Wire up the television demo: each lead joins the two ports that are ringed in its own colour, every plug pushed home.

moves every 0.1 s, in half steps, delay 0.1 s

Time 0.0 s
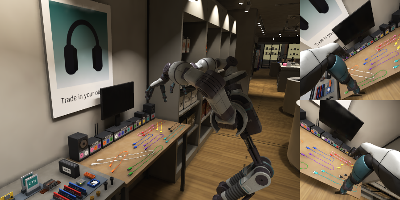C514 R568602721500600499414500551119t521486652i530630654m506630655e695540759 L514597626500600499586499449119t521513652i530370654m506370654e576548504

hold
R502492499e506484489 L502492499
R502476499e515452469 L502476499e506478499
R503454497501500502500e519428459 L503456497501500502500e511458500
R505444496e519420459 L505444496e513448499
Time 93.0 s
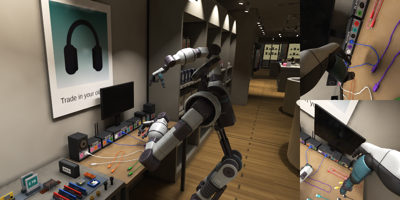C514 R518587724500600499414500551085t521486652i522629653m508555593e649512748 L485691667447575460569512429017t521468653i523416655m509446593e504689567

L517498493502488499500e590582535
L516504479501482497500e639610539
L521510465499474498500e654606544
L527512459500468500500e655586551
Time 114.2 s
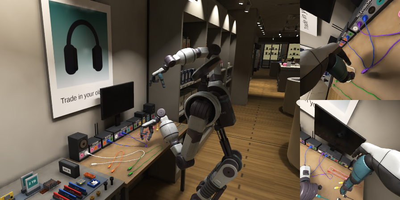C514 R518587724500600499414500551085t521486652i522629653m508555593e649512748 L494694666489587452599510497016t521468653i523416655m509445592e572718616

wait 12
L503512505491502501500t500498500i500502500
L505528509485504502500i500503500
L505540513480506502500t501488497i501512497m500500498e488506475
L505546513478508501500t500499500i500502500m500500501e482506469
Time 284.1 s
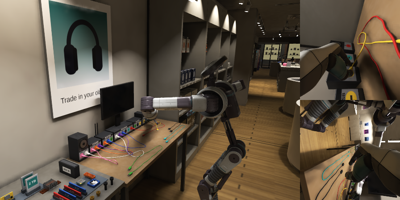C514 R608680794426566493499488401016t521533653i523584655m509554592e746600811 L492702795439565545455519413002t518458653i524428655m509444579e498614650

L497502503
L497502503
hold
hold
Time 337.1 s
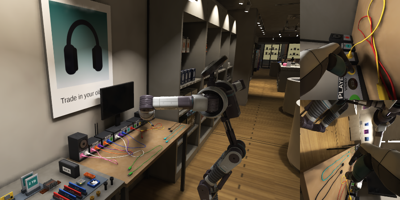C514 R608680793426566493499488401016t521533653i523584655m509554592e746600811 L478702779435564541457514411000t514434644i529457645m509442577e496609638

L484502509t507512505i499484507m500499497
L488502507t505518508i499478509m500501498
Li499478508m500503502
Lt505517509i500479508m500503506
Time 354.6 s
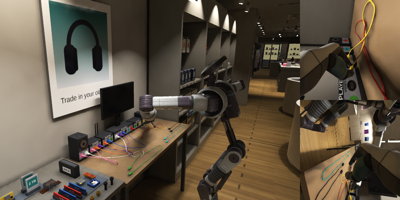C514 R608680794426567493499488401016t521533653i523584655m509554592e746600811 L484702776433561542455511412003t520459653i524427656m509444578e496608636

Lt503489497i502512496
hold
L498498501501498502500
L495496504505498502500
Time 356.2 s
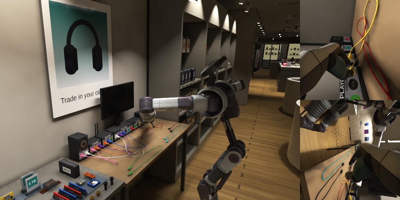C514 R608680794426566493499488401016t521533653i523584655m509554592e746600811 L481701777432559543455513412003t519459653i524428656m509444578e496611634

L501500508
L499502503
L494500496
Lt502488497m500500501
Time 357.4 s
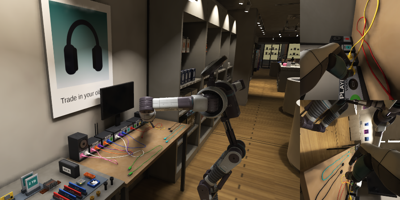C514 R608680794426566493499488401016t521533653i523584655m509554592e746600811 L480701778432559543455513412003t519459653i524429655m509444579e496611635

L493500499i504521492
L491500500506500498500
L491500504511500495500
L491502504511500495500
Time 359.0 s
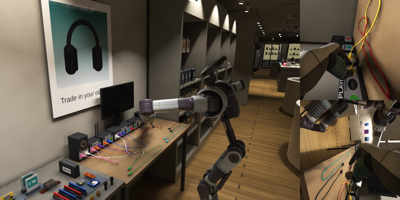C514 R607680794426566493499488401016t521533653i523584655m509554592e746600811 L480702778433559545456517412002t518459653i526429655m509444579e496615633

L495504509494502502500t507463485i505534483
L494504511492502506500i505535483
L492502512486502508500i506535483
L488502514494500502500
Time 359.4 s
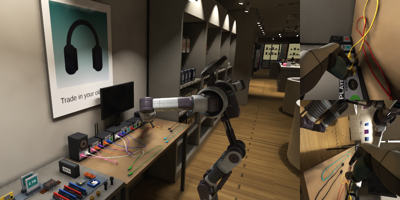C514 R608680793426566493499488401016t521533653i523584655m509554592e746600811 L480702778432559543455512412002t518459653i525429655m509444579e496612635

L486502513514500492500
L483508507518500490500
L481504506502502499500t509460484
L481500512493502505500
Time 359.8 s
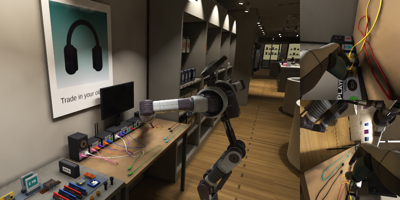C514 R608680793426566493499488401016t521533653i523584655m509554592e746600811 L480702779434560546455518412002t517460653i525431655m509444579e496617633

L479502516
L476506515
L471506515499500503500
L473506514
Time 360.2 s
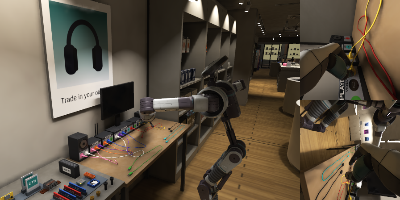C514 R608680793425566493499488401016t521533653i523584655m509554592e746600811 L479701779433560544455514412003t519461654i525431655m509444579e496613636

L479506511e501500508
L481508511e500502504
hold
L480508509
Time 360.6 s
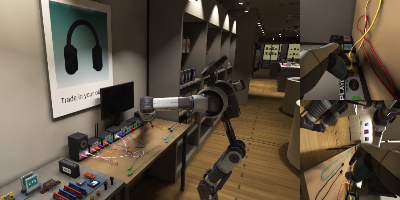C514 R608680794426566493499488401016t521533653i523584655m509554592e746600811 L479701779432559544455513412003t519461654i525431655m509444579e496612637

hold
L481506511
L483506507
L493506503
L498506501
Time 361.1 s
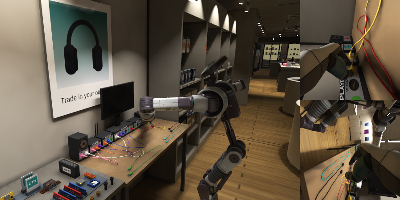C514 R608680794426566493499488401016t521533653i523584655m509554592e746600811 L479701779432559544455513412003t519461654i525431655m509444579e496612637

hold
hold
hold
hold
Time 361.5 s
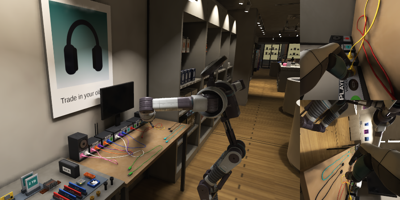C514 R608680794426566493499488401016t521533653i523584655m509554592e746600811 L479702779432559544455513412003t518461654i525431655m509444579e496612636

L494504502t509456480i507537479
L491504504t509455480i507538479
L487502506500502500500
L485502505500510500500
L483504505
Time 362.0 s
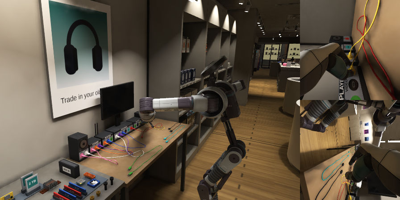C514 R608680794426566493499488401016t521533653i523584655m509554592e746600811 L479702779433559545453513413003t518461654i525431655m509444579e496613636

L482506510500498500500
L484506513500486500500
L486506517500480500500
L483504516e502486530
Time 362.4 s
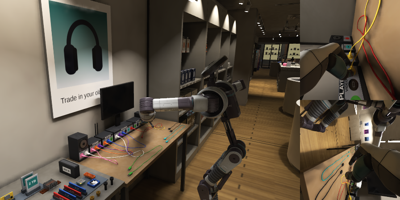C514 R608680793426566493499488401016t521533653i523584655m509554592e746600811 L479702779432559543456514411003t518461654i525431654m509444579e496613636

L479502511500502500500
L475502508501514502500
L472504506501520502500
L473506507
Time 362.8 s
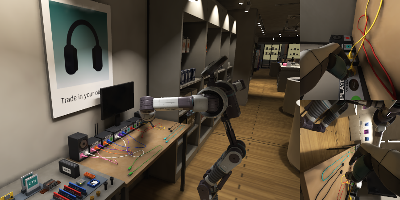C514 R608680793426566493499488401016t521533653i523584655m509554592e746600811 L479701779433559544454514412003t519461654i525432654m509444579e496611637

L473510514501498502500
L476510519501486502500
L475508522500482500500
L474506520
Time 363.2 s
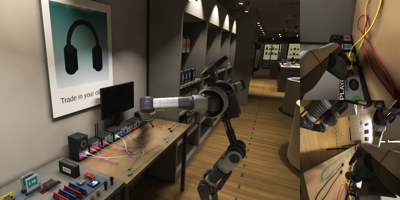C514 R608680793425566493499488401016t521533653i523584655m509554592e746600811 L479701779431559542457513411003t519461654i525431654m509444579e496612637

L494506502500502500500
hold
hold
hold
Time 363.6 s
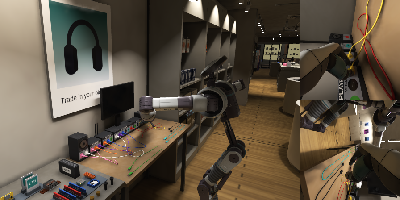C514 R607680794426566493499488401016t521533653i523584655m509554592e746600811 L479702779431560541458513410002t518460654i525431654m509444579e496611638

hold
hold
L497502503
L502502499
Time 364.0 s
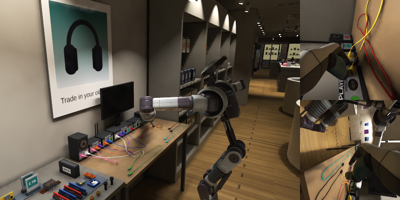C514 R608680794426566493499488401016t521533653i523584655m509554592e746600811 L479702779431560541458513410002t518460654i525431654m509444579e496611638

hold
hold
hold
L499502503499504498500
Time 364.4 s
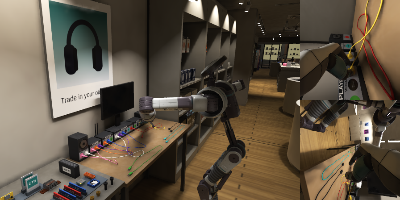C514 R608680794426566493499488401016t521533653i523584655m509554592e746600811 L479702779431559541458514410002t517460653i525431654m509444579e496612638

L494502502500506500500
L492502501500510500500
L488502503500512500500
L487502506
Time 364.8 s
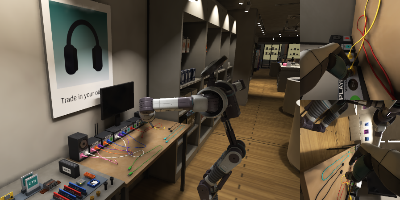C514 R608680794426566493499488401016t521533653i523584655m509554592e746600811 L479702779434560545453514413002t518460654i525431655m509444579e496613635

L487504510500498500500
L488504512500492500500
L487504514500492500500e501486523
L486502513e501490517
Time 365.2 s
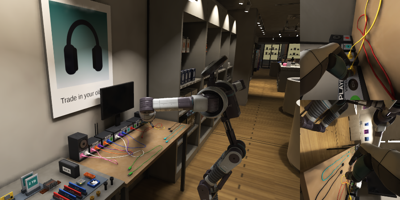C514 R608680794426566493499488401016t521533653i523584655m509554592e746600811 L479702779431560542457514411002t518460654i525431655m509444579e496611638

L482502510500504500500e500502500
L480502509500510500500e500514489
L477504508500514500500
L476506510
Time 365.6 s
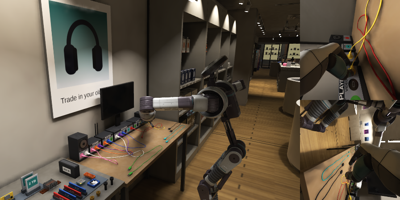C514 R608680793426566493499488401016t521533653i523584655m509554592e746600811 L479702779433560544455513412003t519461654i525431655m509444579e496611637

L478508514500500500500
L477508518500494500500
L477506518500492500500
L475506517
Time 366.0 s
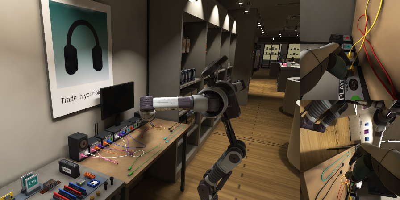C514 R608680793425566493499488401016t521533653i523584655m509554592e746600811 L479702779432560542457513411003t519460654i525431655m509444579e496611638

L473504514500506500500
L471504513501512502500
L469506514503514501500
L468508516
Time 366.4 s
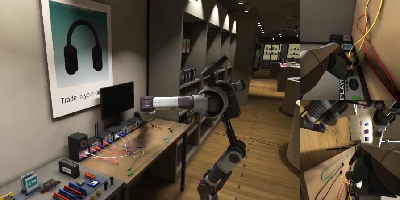C514 R608680793425566493499488401016t521533653i523584655m509554592e746600811 L479701779433560543455513412003t520461654i525431655m509444579e496610638

L467510519501502502500
L466510523501494502500
L467508525502492499500
L493508505499502498500
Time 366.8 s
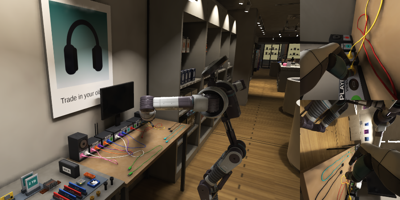C514 R609680793425566493499488401016t521533653i523584655m509554592e746600811 L479701779431560541457513410003t520461654i525431655m509444579e496610639

hold
L493508503500506500500
hold
L490504507
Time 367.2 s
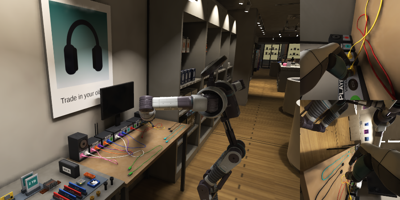C514 R607680794426566493499488401016t521533653i523584655m509554592e746600811 L479702779432560541456512411002t518460653i525431655m509444579e496610638

hold
L492504506
L495504504
L500504500
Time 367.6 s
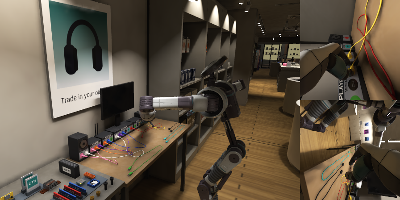C514 R608680794426566493499488401016t521533653i523584655m509554592e746600811 L479702779432560542456512411002t518460653i525431655m509444579e496610638

L502502499
hold
hold
L500500500500500500500
hold
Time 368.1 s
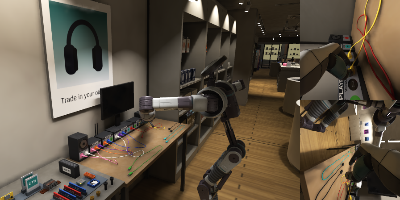C514 R608680794426567493499488401016t521533653i523584655m509554592e746600811 L479702779432560542456513411002t517460653i525431655m509444579e496611637

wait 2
Lt508460483i507535481
Lt504481494i503517493
L503502501t500501500i500500501
Li500499500
hold
Lt501500500i500500499
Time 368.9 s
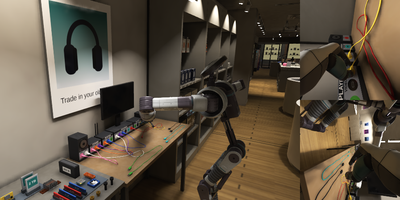C514 R608680794426566493499488401016t521533653i523584655m509554592e746600811 L479702779432560542456513411006t516463654i525429656m509444579e496611637

Lt501501499i500499499
Lt502504499i499494499m500501502
Lt504505499i498489499m500499505
Lt504504500i498491500m500500506
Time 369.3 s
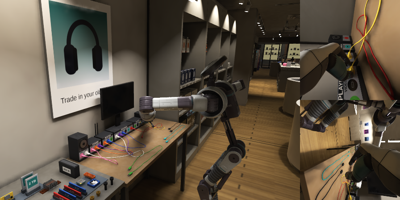C514 R608680794426567493499488401016t521533653i523584655m509554592e746600811 L479702779432560542456512411008t517464653i525427654m509444579e496611638

Lt503500501i499495501m500503507
Lm500502508
hold
L502502495496504495500t500498500m499499504
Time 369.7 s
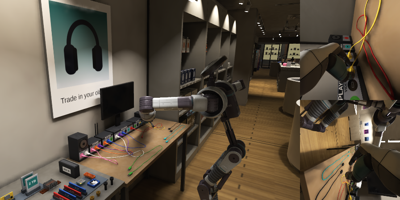C514 R608680794426566493499488401016t521533653i523584655m509554592e746600811 L479702779432560542456512411014t521466654i523418655m509447589e496611638

L506504489488510488500m499500503
L507500491489510490500m500500502
L505500496
hold
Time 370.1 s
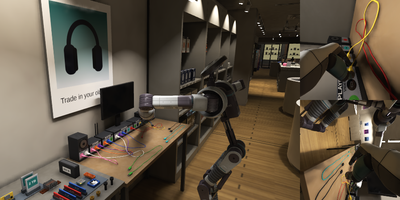C514 R608680794426566493499488401016t521533653i523584655m509554592e746600811 L481703778438566542452510413013t521465654i523418655m509446593e496605638

L498502501499500498500
hold
L500500500t500498500i500501500
Lt500495500i500505500
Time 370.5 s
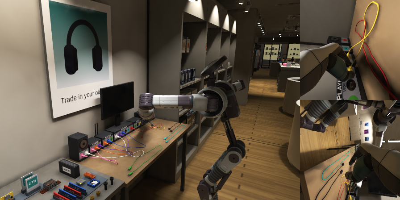C514 R607680794426567493499488401016t521533653i523584655m509554592e746600811 L480703778439567542452510413013t521465654i523418655m509446593e496605638

Lt500494500
Lt500494500i501506500
Lt500494500i501506500
Lt500500499i501506500
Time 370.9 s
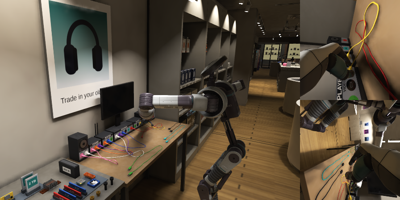C514 R608680794426566493499488401016t521533653i523584655m509554592e746600811 L481703777439567542452510413005t521460654i523423655m509446593e496605638

Lt500496499i500503499
Lt502482494i503516494m500500498
Lt504468488i505527488m500501496
Lt505462483i507534483
